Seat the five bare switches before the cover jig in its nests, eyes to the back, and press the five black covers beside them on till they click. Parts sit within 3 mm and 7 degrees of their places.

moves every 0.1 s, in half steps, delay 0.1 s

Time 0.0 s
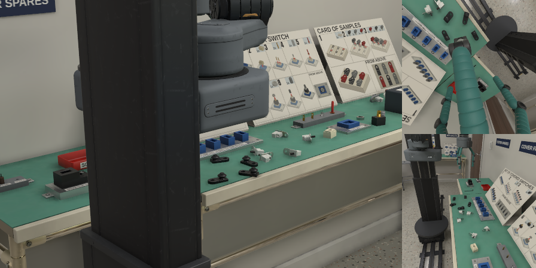C516 R494576668500600500564500423128e508466623

hold
B501500501
B503500505
B507500509
B511500514
B515500519
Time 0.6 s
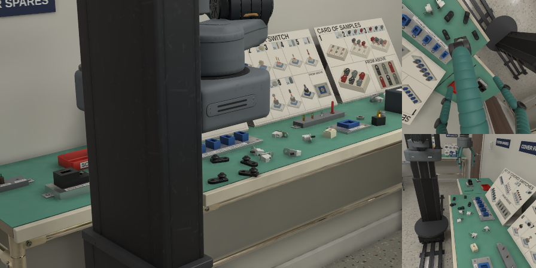C516 R493576669500600500565500424128e508466624

B518500524
B522499528
B526498532
B530497536
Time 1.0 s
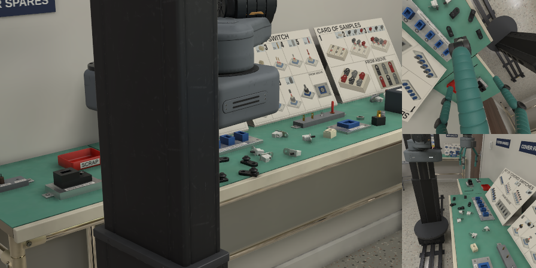C516 R490576675500600500571500429128e508466632

B534496540
B538495544
B542493548
B545491551
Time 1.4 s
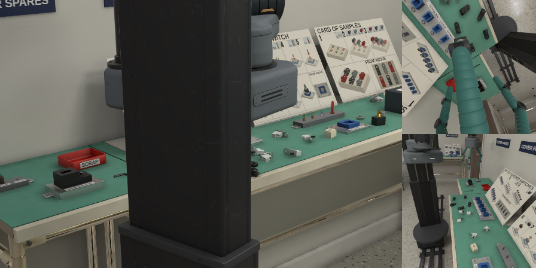C516 R487576682500600500578500438128e510466641

B549488554
B552485557
B555482560
B557478562
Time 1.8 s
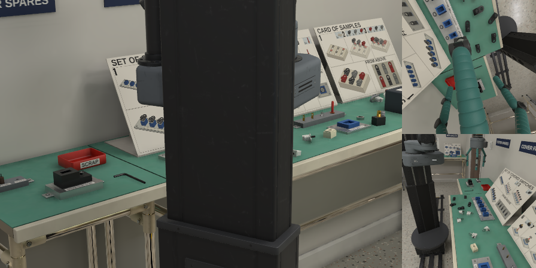C516 R484576692500600500588500453128e514466658

B559474564
B560470566
B561466567
B560462568
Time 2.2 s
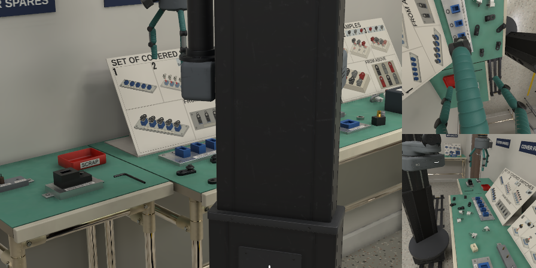C516 R484576699500600500595500469128e519466668

B559458569
B558454570
B555451570
B552449570
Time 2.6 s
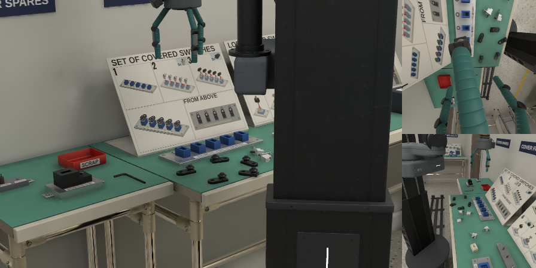C516 R488576704500600500600500493128e531466684

B549446569
B546444569
B541444568
B537444566
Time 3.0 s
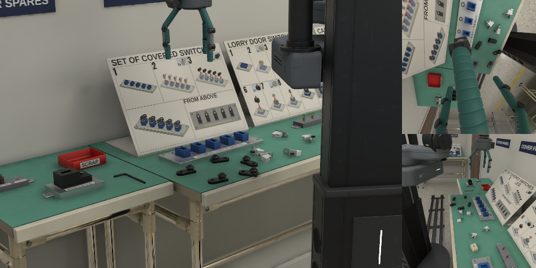C516 R496576705500600500599500514128e543466693

B533444564
B528445563
B524447560
B520449557
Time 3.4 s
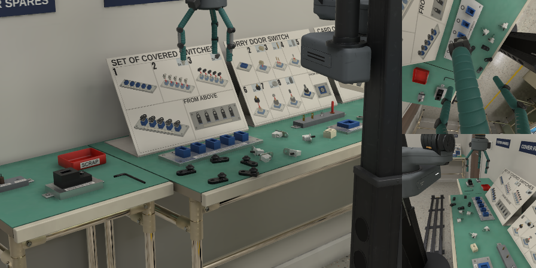C516 R505576702500600500595500531128e551466698

B517452555
B514455552
B510459549
B508462545
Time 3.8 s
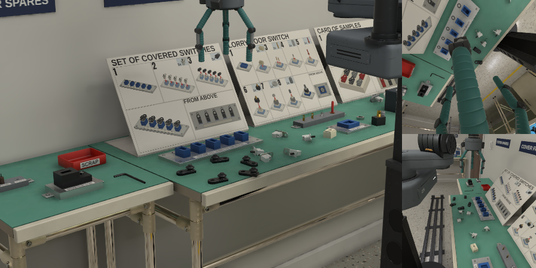C516 R515576697500600500589500547128e562466701

B506466541
B504470537
B503474533
B502477529
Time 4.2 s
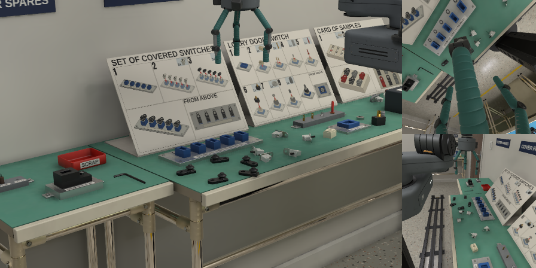C516 R524576691500600500582500558128e570466701

B501481525
B500485520
B500488515
B500492511
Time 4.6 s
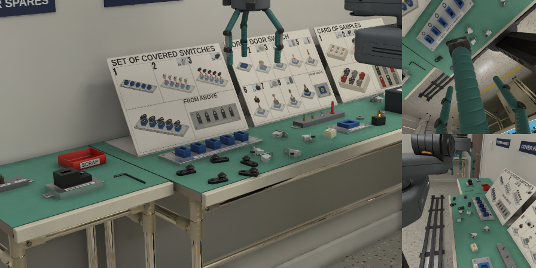C516 R530576687500600500577500564128e575466700

B500495507
hold
hold
hold
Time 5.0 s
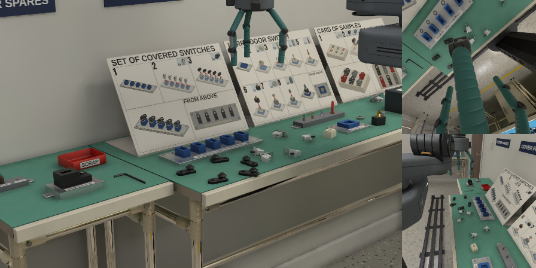C516 R532576686500600500576500566128e577466700

hold
hold
R500502500
R500510500e500510500
R500520500e500522500
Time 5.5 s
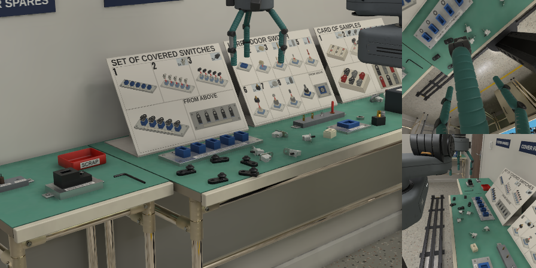C516 R532576686500600500576500565128e576467700

R500532500e502532499
R500542500e500540500
R500552500e496546499
R500552500e496546499
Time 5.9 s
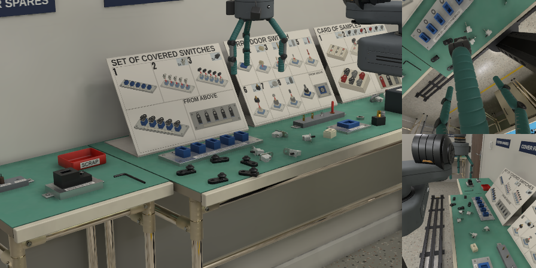C516 R532583686500600500576500565128e576473700

R500546500e498542501
R500536500e502538499
R500538500e500540500
R500540500e500540500
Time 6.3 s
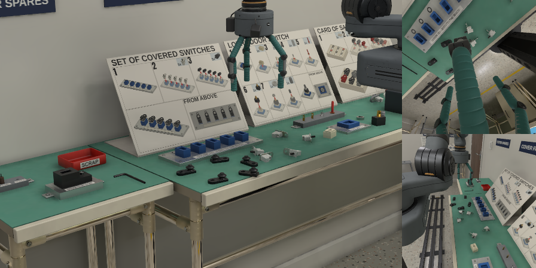C516 R532593686500600500576500565128e576482700

R500540500e500540500
R500540500e500540500
R500540500e500540500
R500538500e500540500
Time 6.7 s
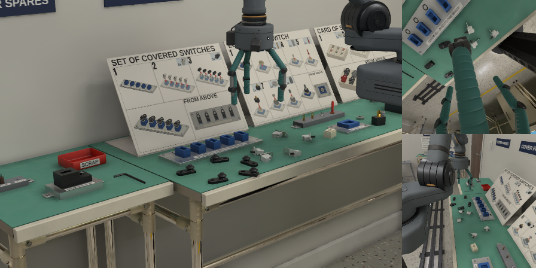C516 R532602686500600500576500565128e576491700

R500536500e502540499
R500540500e502542499
R500546500e500544500
R500542500e501544502
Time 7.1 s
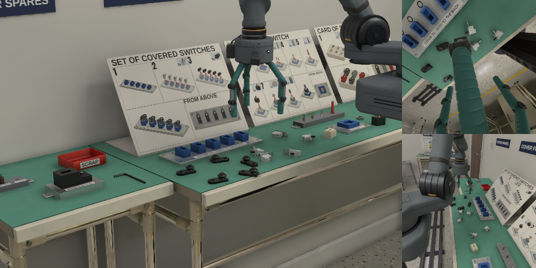C516 R532611686500600500576500565128e576500700

R500532500e505540503
R500520500e507530502
R500510500
hold
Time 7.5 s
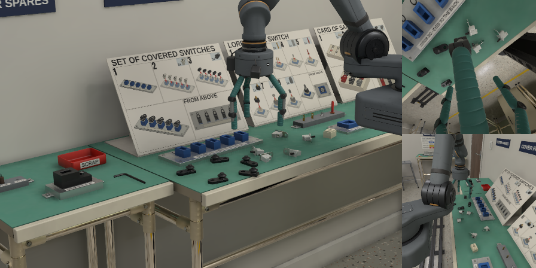C516 R532619686500600500576500565128e577509700

hold
R500502500
hold
R500500500500502500460
R499502503500512500460
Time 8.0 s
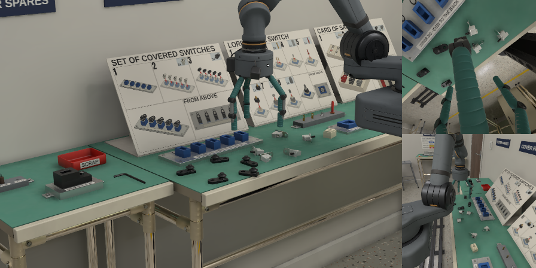C516 R532619686500600500576500565128e577509700

R498504507501526497460
R496508514503548495460
R493510519503568495460
R492512521504582494460
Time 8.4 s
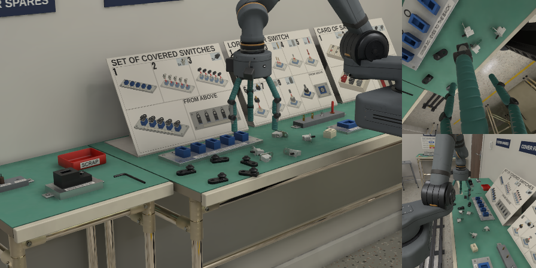C516 R531620688503600501591497542099e574510701

R494512521506586494460
R493514519508586493460
R494514521509586495460
R492514521511586494460
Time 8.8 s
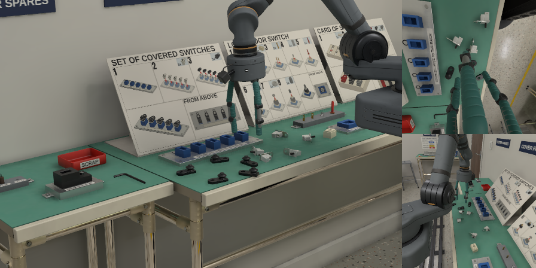C516 R530623693509600502597492478062e569513701

R493514523513586494460
R492514521513586496467
R494514521516586497500
R494512521518584496500
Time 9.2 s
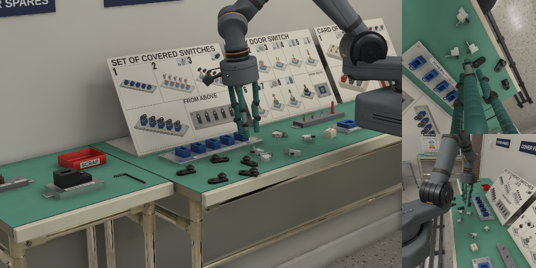C516 R529625697514599503568492428031e564515701

R493512519518584496500
R493512517516576497500
R494508514514564498500
R499504509510542499500
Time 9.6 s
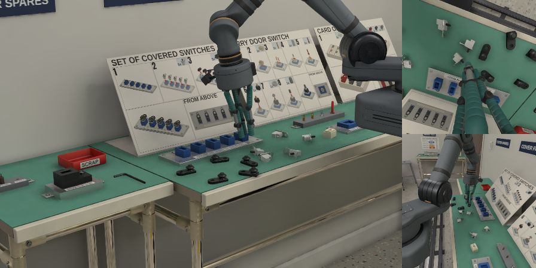C516 R527628701520598504513502401016e559519701

R499502503506520500500
R498502501504508501500
R499502503502506499500e496498487
R499502503502508499500e494496481
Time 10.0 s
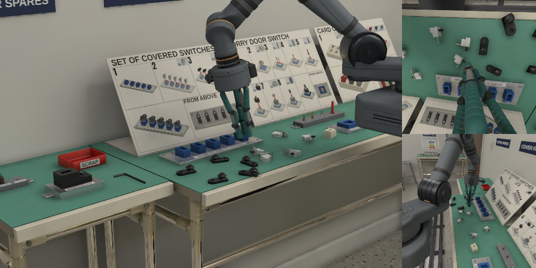C516 R527629702522597505491507401016e557520700

R500500500502510499500e496498480
R499500503504510501500
R499502503504510501500
R499502503504510499500
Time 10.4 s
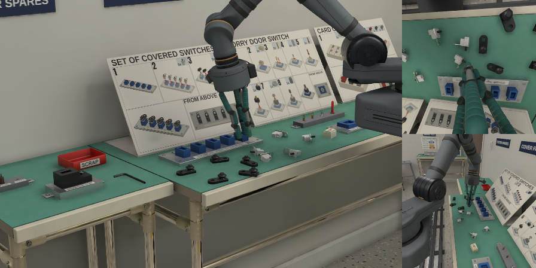C516 R527629703522597505483509402016e556520696

R499500503504510499500
R499500503502510499500
R501500502503510501500
R499502504503508501500
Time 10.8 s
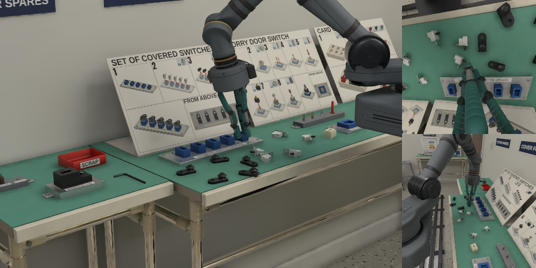C516 R526629703523597505477510403016e556521694

R501500502502504499500
R499500503
R499500503502500499500
hold
